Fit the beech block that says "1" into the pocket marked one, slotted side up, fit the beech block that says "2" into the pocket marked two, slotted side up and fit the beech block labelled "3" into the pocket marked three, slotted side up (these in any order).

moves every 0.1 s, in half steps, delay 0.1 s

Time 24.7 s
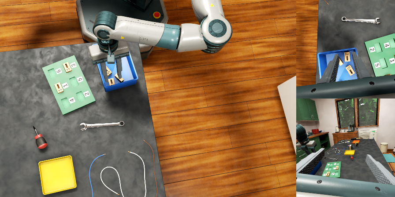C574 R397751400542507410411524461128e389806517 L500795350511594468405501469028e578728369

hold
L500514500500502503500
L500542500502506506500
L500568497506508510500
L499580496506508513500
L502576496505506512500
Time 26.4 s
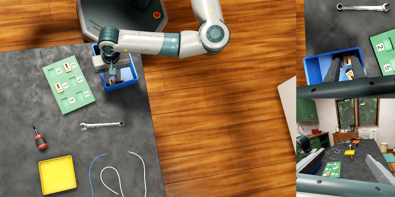C574 R397751400542507410411524461128e389806517 L501813350507596473403500474028e580737370

hold
hold
L501498502500500500492
L501478502
L501450502
L498412501
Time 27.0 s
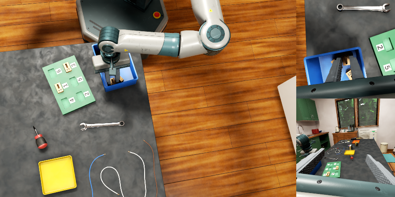C574 R397751400542507410411524461128e389806517 L501812349507596473403500474021e581737370

L498382501e498438494
L490368498
L478368490
L448408477502494499500
L417460461502488499500
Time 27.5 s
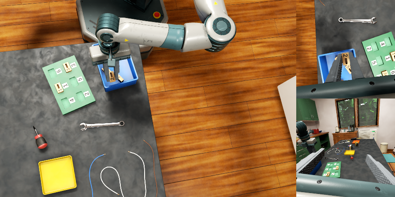C574 R397751400542507410411524461128e389806517 L499788348507596473403499474021e580726369

L394512449499484498500
L386540443497484500500
L393562448497484500500
L408578456498484501500
L433586469498484501500
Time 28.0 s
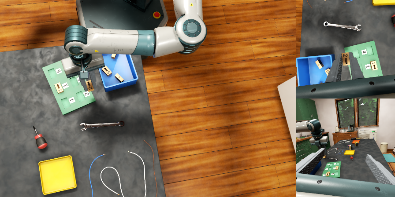C574 R396751399542507410411524461128e389806517 L476794337511596476407501462021e553728367

L459586480496486501500
L481572490
L495554497e483526505
L500532500
L501516502
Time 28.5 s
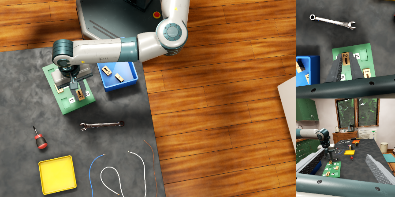C574 R396751400542507410411524461128e389806517 L470808335513596475410501457021e545735368

hold
hold
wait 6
L504504502501498502500
L504510502
L504514502
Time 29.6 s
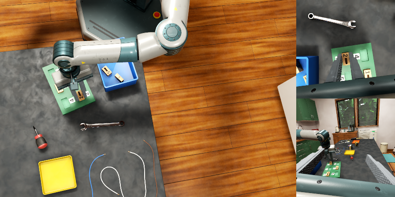C574 R396751400542507410411524461128e389806517 L470809335512596475410500457021e545735368

L501514502
L501514502
L501512502
L501508502
hold
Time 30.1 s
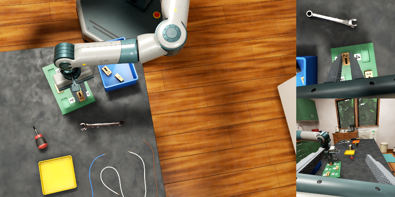C574 R396751400542507410411524461128e389806517 L470812335512596475410500456021e545737368

hold
hold
hold
L501500502500500500519
hold
hold
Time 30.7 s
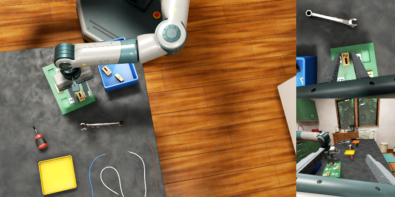C574 R396751400542507410411524461128e389806517 L470813335512596475410500456040e545737368

hold
L501484502
L501460502500502500500
L498428507497508500500
L492398515493520498500
L481382533492528497500
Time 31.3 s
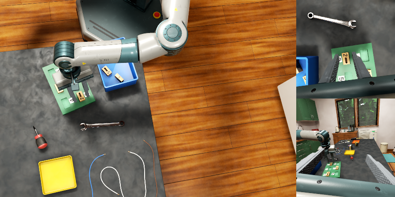C574 R396751400542507410411524461128e389806517 L470806335512596474409500458040e546733367

L468380552490532495500
L463394561492530497500e480440499
L465414557492526497500
L476442542495518497500
L488468526
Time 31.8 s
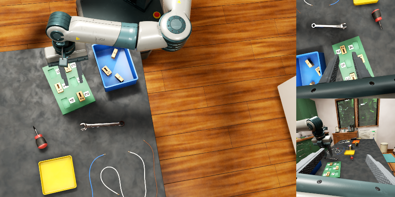C574 R396751400542507410411524461128e389806517 L464786344508594466403499476040e545723367

L496486511500504500500
hold
hold
L501498502
hold
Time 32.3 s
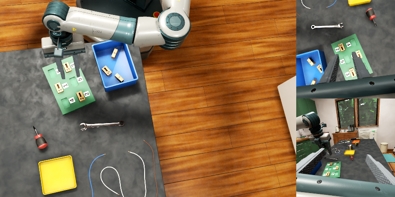C574 R396751400542507410411524461128e389806517 L462782347507593465402500481040e543720367

hold
hold
L500500503
hold
hold
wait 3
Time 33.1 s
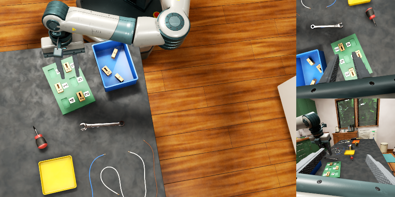C574 R396751400542507410411524461128e389806517 L462782347507593465402500481040e543720367

hold
hold
hold
hold
hold
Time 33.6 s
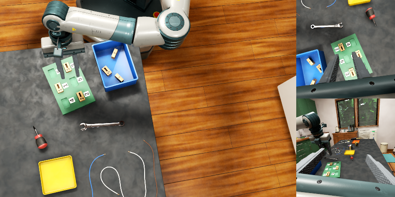C574 R396751400542507410411524461128e389806517 L462782347507593465402500481040e543720367

done
